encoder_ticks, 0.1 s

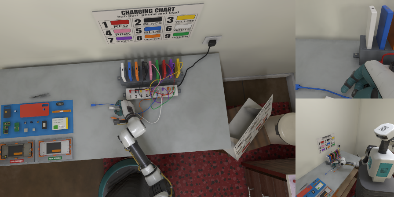R joints 4 16 92 15 -45 53, 533 -304 866, 39 48 -79, 77 -63 0, 10, tips 15 29 124, 15 65 126, 6 43 74, -10 40 66, -22 39 60. Torso joints 430. Base. Camera 300 -368 2091, 14 -9 -99, -56 -83 -1
2098,2227,3089,2223,1538,2650,10,15,29,124,15,65,126,6,43,74,-10,40,66,-22,39,60,430,0,0,2048

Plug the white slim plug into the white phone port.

2108,2208,3055,2208,1570,2637,10,15,28,124,15,65,126,6,43,74,-10,40,66,-21,39,59,430,0,0,2048
